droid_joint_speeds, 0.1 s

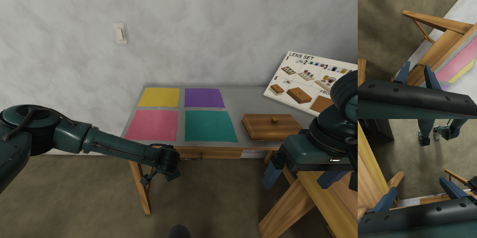R joints 126 70 -114 138 -75 89 -115, 297 -251 1071, 0 -1 -100, 0 100 -1, 110. L joints 83 16 -117 99 42 -70 40, 496 45 860, 55 6 -83, 73 44 52, 37. Torso joints 442. Base. Head 0 38. Camera 116 0 1383, 79 0 -61, 0 -100 0

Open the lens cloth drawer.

[0.00, 0.00, 0.00, 0.00, 0.00, 0.00, 0.00, 0.00, -0.13, -0.39, -0.21, -0.45, -0.42, 0.15, -0.29, 0.66, 0.000, 0.000, 0.000, 0.00, 0.00, 0.00]
